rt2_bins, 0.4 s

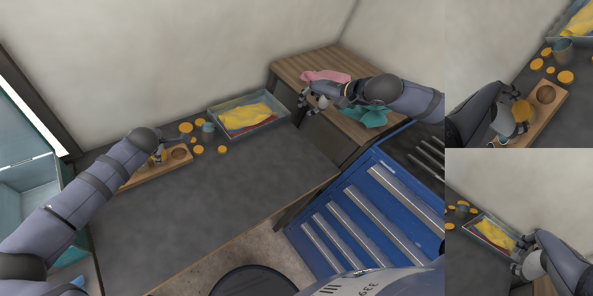R 559 -252 214, 21 4 -98, 96 19 21, 23, tips 15 28 125, 24 66 126, 6 65 125, -10 40 66, -21 39 60. L 616 236 72, 2 2 -100, -99 11 -1, 43, tips 14 -17 124, 24 -75 125, 7 -76 126, -10 -43 55, -22 -42 51. Base. Camera 170 213 665, 55 -26 -80, -33 -94 8

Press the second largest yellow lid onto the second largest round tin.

0 128 128 128 128 128 128 195 128 128 128 128 128 128 128 128 128 128 128 128 128 128 128 128 128 127 128 128 128 126 125 160 137 130 111 131 128 111 133 128 128 128 128 128 128 128 128 128
